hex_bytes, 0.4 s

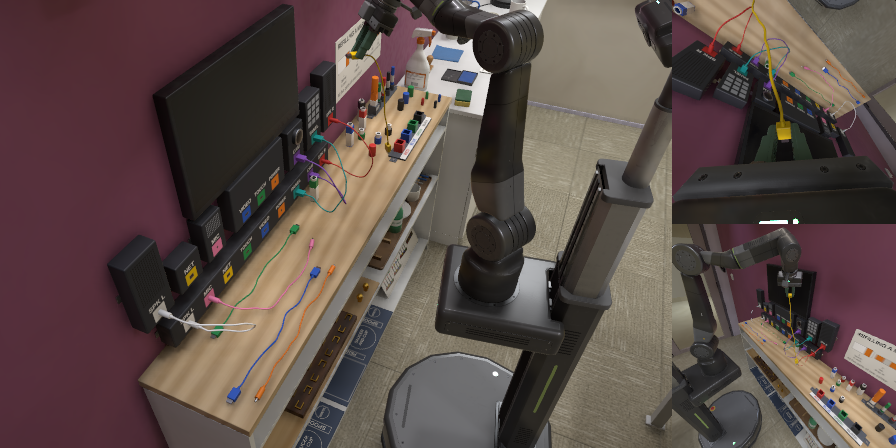R 57 604 1312, -47 87 -16, 33 1 -95, 19. Base. Camera 1113, 0 67 74, 100 0 0

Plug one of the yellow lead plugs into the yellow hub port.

543AC59916F58B2622FEE800800800
